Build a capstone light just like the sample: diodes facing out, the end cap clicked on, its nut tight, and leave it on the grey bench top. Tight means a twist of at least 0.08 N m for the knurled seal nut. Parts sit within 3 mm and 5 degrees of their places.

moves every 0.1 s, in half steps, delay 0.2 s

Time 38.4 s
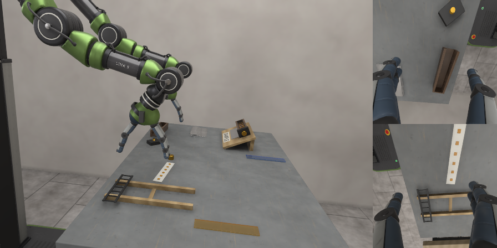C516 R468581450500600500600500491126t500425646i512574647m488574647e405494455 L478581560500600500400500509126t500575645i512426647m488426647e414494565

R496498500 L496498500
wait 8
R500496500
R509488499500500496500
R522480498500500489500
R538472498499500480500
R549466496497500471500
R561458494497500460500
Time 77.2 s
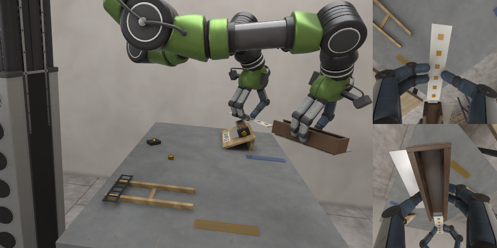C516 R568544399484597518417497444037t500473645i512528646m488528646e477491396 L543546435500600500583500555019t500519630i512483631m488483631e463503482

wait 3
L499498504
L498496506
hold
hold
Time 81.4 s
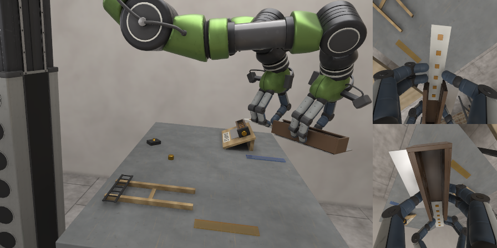C516 R568544399484597518417497444037t500474645i512528646m488528646e477491396 L552546421498600498582503557024t500522630i512481631m488481631e474488470

L494498510
L484498524
L470498542i500500499m500500499
L452498567
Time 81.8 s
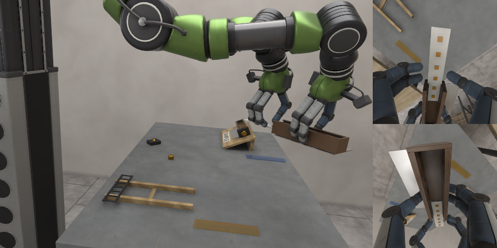C516 R568544399484597518417497444037t500474645i512528646m488528646e477491396 L552546422498600498582503557042t500530630i512471631m488471631e474489471

L441498584
L436498591
L442498587
L466504575
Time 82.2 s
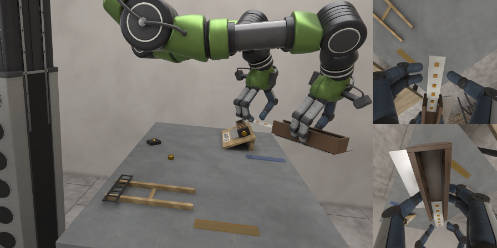C516 R568544399484597518417497444037t500474645i512528646m488528646e477491396 L544546432498600498582503557041t500530630i512471630m488471630e467499478

L495512561
L520516542
L533516526
L533510503
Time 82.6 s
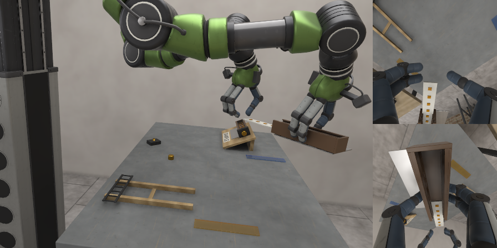C516 R568543400484597518417497444037t500474645i512528646m488528646e477491396 L540547445498600498582503557041t500530630i512471630m488471630e459507488

L531504482
L535498456
L540498436
L547496426
